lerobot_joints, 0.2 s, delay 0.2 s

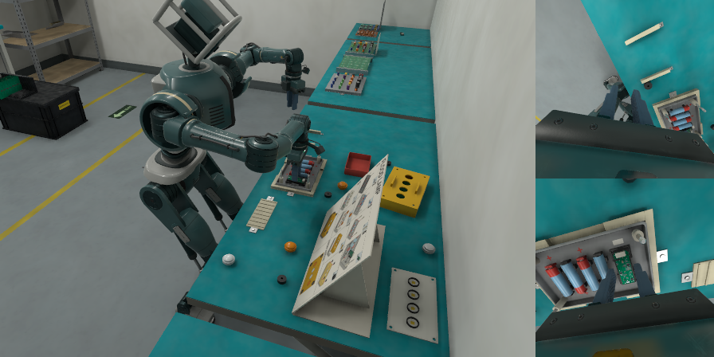R joints 87 11 -98 98 -95 82 -91, 390 30 40, 1 1 -100, -2 -100 -1, 33. L joints 117 100 -104 135 -84 102 -92, 272 378 150, 1 -1 -100, 79 -62 1, 24. Torso joints 335. Base. Camera 644 -1100 826, -25 78 -57, 95 32 2
{"right_j1.pos": 86.9, "right_j2.pos": 10.8, "right_j3.pos": -97.8, "right_j4.pos": 98.1, "right_j5.pos": -94.5, "right_j6.pos": 81.8, "right_j7.pos": -91.2, "right_grip.pos": 30, "left_j1.pos": 117.2, "left_j2.pos": 99.7, "left_j3.pos": -103.5, "left_j4.pos": 135.1, "left_j5.pos": -83.8, "left_j6.pos": 101.7, "left_j7.pos": -91.6, "left_grip.pos": 22, "t1.pos": 335.2, "forward.pos": 0.0, "left.pos": 0.0, "turn_left.pos": 0.0}

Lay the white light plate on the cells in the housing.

{"right_j1.pos": 89.2, "right_j2.pos": 12.5, "right_j3.pos": -93.5, "right_j4.pos": 95.1, "right_j5.pos": -88.6, "right_j6.pos": 85.0, "right_j7.pos": -77.1, "right_grip.pos": 30, "left_j1.pos": 117.2, "left_j2.pos": 99.7, "left_j3.pos": -103.6, "left_j4.pos": 135.1, "left_j5.pos": -83.8, "left_j6.pos": 101.7, "left_j7.pos": -91.6, "left_grip.pos": 22, "t1.pos": 335.2, "forward.pos": 0.0, "left.pos": 0.0, "turn_left.pos": 0.0}
